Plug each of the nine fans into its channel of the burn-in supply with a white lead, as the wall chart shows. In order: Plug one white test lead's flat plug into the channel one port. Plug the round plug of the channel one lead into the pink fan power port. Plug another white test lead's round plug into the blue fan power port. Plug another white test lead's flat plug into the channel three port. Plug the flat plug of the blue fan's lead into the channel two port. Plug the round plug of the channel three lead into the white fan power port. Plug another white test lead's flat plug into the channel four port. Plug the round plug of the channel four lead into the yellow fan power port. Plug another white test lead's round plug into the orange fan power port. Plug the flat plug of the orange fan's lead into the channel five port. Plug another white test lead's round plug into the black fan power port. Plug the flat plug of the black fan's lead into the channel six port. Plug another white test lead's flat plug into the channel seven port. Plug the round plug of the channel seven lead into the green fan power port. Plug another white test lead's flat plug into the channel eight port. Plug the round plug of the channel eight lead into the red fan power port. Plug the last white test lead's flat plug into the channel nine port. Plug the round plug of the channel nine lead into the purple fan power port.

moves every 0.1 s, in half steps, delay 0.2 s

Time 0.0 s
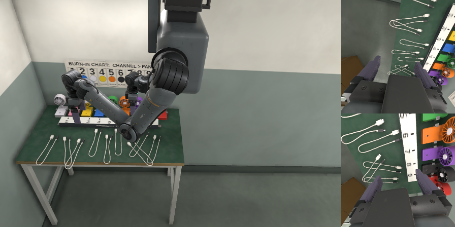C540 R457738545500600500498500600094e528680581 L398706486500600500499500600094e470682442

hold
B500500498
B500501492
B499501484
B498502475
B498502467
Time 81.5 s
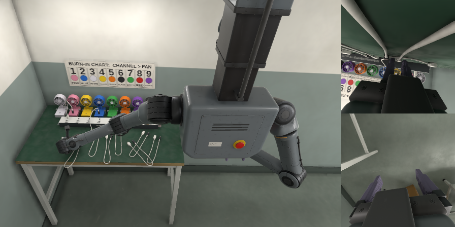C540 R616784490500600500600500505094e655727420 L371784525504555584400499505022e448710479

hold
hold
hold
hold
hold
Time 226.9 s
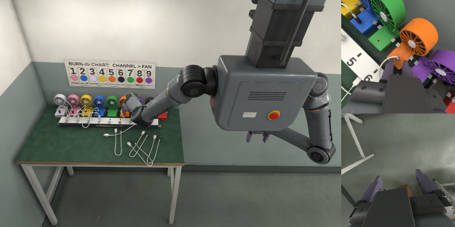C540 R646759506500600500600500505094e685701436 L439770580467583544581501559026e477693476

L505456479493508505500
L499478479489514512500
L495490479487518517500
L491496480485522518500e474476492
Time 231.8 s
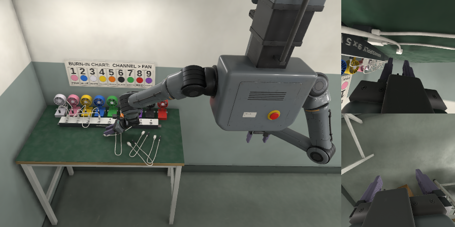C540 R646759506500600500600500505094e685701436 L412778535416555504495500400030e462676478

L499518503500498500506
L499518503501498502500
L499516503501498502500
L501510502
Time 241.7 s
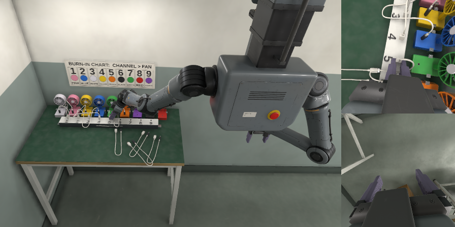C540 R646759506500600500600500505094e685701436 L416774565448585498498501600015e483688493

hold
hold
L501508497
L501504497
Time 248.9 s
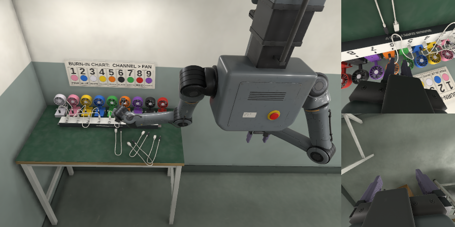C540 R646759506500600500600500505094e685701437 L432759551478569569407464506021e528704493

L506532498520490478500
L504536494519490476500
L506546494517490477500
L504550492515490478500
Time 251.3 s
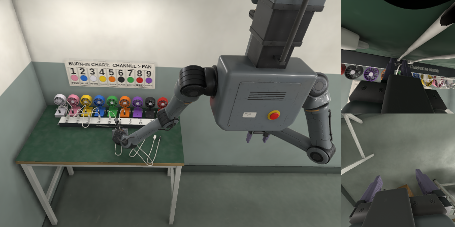C540 R646759506500600500600500505094e685701436 L434784546488554583401500486021e508704488

hold
L500500500500500500479
hold
hold
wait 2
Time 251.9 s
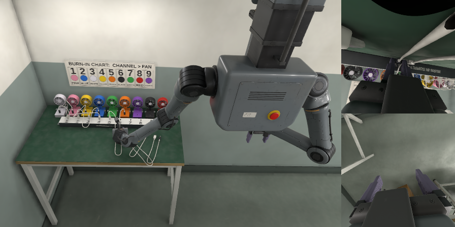C540 R646759506500600500600500505094e685701436 L434784548488554583401500486021e507703488

hold
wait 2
L500498500500486500500
L498498501498472501500
L503500501498468501500
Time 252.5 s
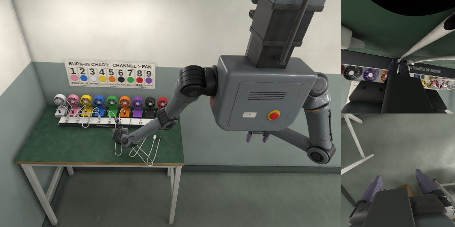C540 R646759506500600500600500505094e685701436 L434784548488554583401500486011e507703488

L497500499499468503500
L494498496499468503500
L494498496499470503500
L494500496498470501500
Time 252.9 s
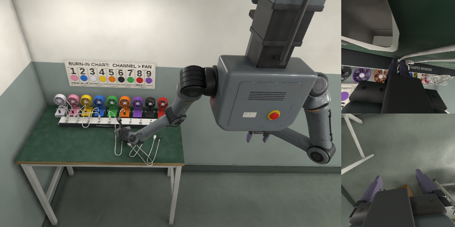C540 R646759506500600500600500505094e685701437 L434784548470555578407499465011e519702495

L494500496500470500500
L494498494501474502500
L494500489498478501500
L488500483498484501500
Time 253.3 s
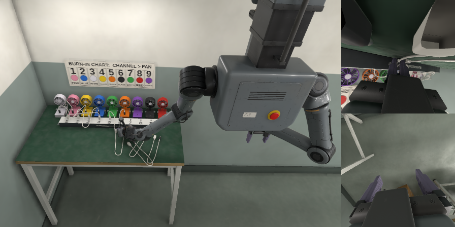C540 R646759506500600500600500505094e685701436 L432784547452555569417498444011e527700501

L480500479500488500500
L473500471500490500500
L469500466500490500500
L467500461500490500500
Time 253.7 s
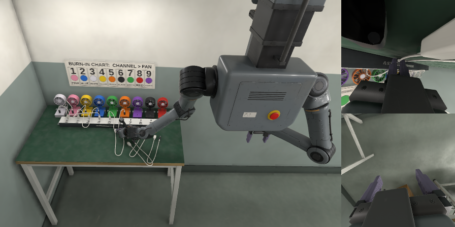C540 R646759506500600500600500505094e685701436 L429784544443555561425497433011e529698503

L466500463500490500500
L477500478
L494500494
hold
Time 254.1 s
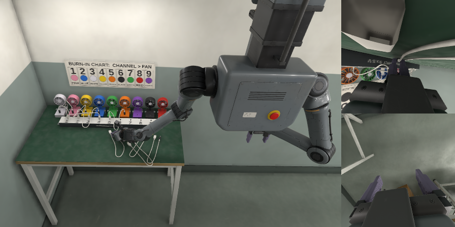C540 R646759506500600500600500505094e685701436 L422784536439555557431497428011e526699502

hold
hold
L502488499497506499500
L506476500494512496500
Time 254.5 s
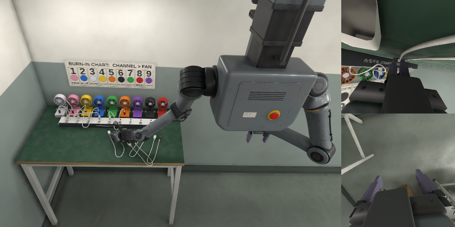C540 R646759506500600500600500505094e685701436 L421784535439555556431497428011e525699501

L509468501491520493500
L513462502488526489500
L516464503486528490500
L519472506485528493500
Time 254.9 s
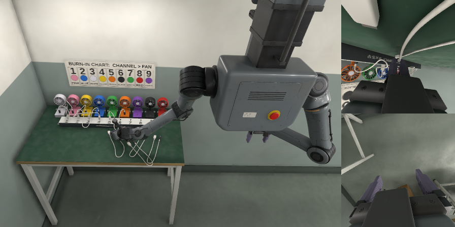C540 R646759506500600500600500505094e685701436 L423779535446559559425497434011e527698502

L524476508483528495500
L527478512483526495500
L526480514483526493500
L528480518483528493500
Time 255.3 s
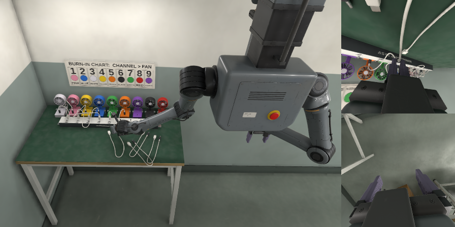C540 R646759506500600500600500505094e685701436 L426773536460568561414495450011e530699502

L532482518483528495500
L534484520483528495500
L533488520483528493500
L531488521483526493500
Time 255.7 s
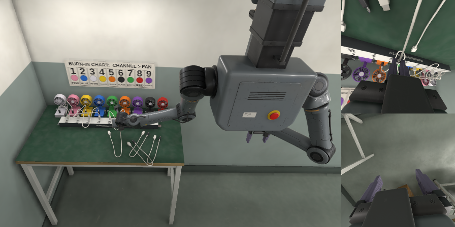C540 R646759506500600500600500505094e685701436 L434768540478579558404494472011e532701498

L531490521483526493500
L532492518483528495500
L529496515485528501500
L524496515487526505500
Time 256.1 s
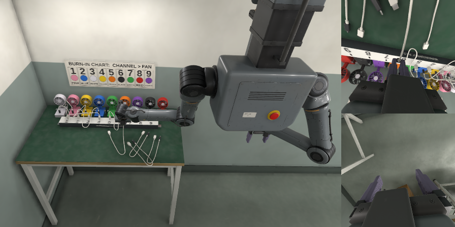C540 R646759506500600500600500505094e685701436 L441765544493587549400496494011e531704492

L525496517488526508500
L523498517487528511500
L522498515487528511500
L521496516487528511500
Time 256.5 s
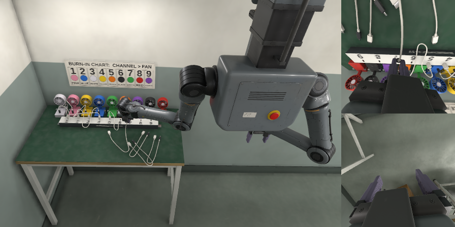C540 R646759506500600500600500505094e685701436 L447764548500592540401493515011e529707486

L521496518489526510500
L522498520489526510500
L522498520487528511500
L519498519487528511500
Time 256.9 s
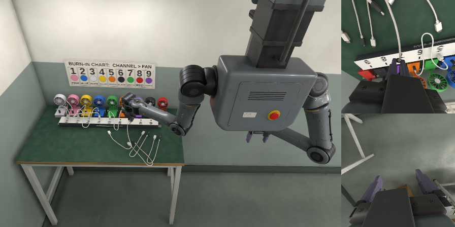C540 R646759506500600500600500505094e685701436 L452764552499595530408487537011e525709480

L519498517487528511500
L521498518487528511500
L521498518489528510500
L519498519489526510500
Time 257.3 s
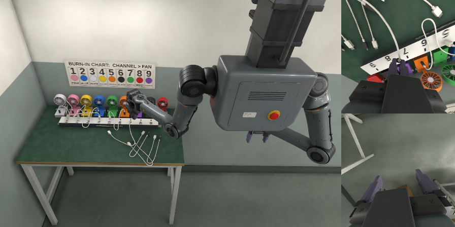C540 R646759506500600500600500505094e685701436 L457764556496598521419485557011e519710476

L519498519487526511500
L519498517487528511500
L519498517487528511500
L519498517487526511500
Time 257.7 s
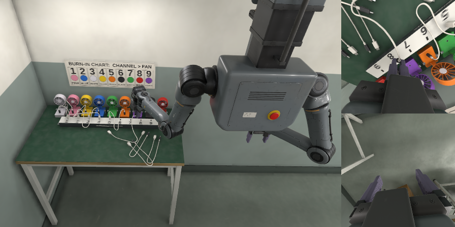C540 R646759506500600500600500505094e685701436 L462763560491599512435485574011e513709475

L519498517489526510500
L519498517489528510500
L518498515487528511500
L516498516487528511500
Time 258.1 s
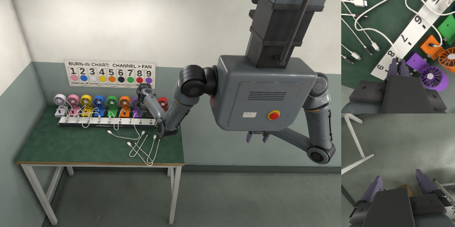C540 R646759506500600500600500505094e685701436 L466763563484599505453488587011e507707476

L516498516487528511500
L517500513487526511500
L515498514489526510500
L515498514491528510500
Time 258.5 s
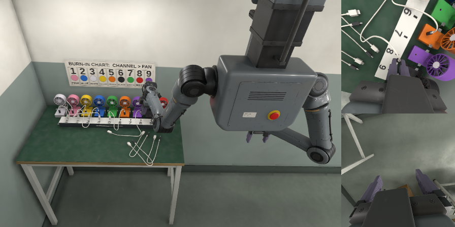C540 R646759506500600500600500505094e685701436 L469763566477597500472493596011e502705479

L517500513495530510500
L517502513501530508500
L517504513505532507500
L519504512505532507500
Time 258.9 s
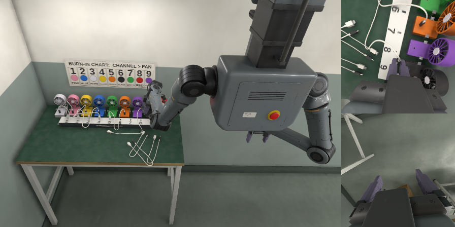C540 R646759506500600500600500505094e685701436 L473762570467594499496500600011e499703480

L521504512503530509500e474492492
L521506512503530509500
L519508512503532508500
L520510510502532506500
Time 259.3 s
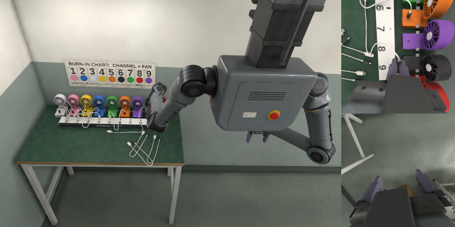C540 R646759506500600500600500505094e685701436 L478764572462592510520498598011e494702478

L519510510505530507500
L517512513505530507500
L517514513503532508500
L515514514503532508500
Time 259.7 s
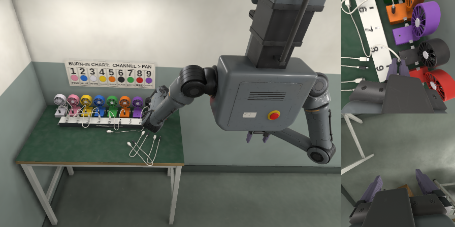C540 R646759506500600500600500505094e685701437 L482766575460589522543497590011e488700476

L511516513503532508500
L507518514503530508500
L502518518505530507500
L497520520504530505500e476476515
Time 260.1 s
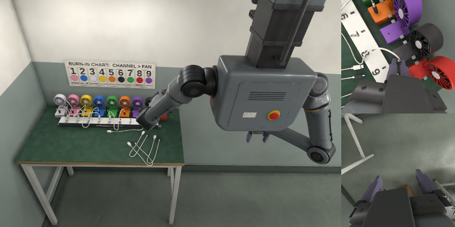C540 R646759506500600500600500505094e685701437 L485769578462586533564499577011e482696477

L483522519501526504500
L472518516501518502500
L480512509500510500500
L494504502
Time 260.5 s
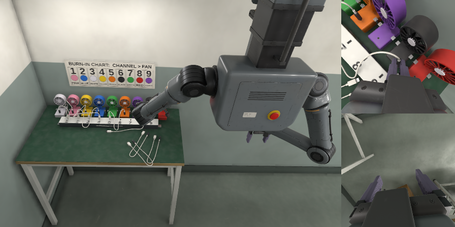C540 R646759506500600500600500505094e685701436 L485773581466584542578501562011e478691480

hold
hold
L502502499
L502504499
